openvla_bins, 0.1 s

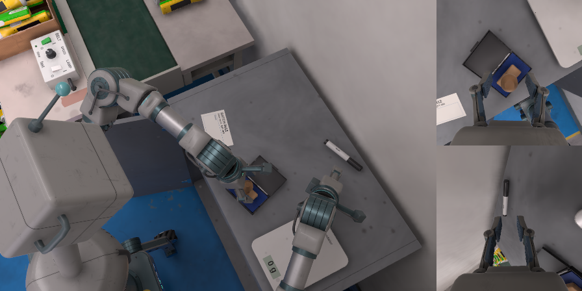R 311 85 1079, 41 -31 86, -36 81 46, 30. L 85 114 1105, 43 40 81, -13 91 -39, 66. Base. Camera 1554, -3 -39 -92

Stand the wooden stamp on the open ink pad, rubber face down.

128 128 128 128 128 128 80 124 123 119 128 128 128 174 128 128 128
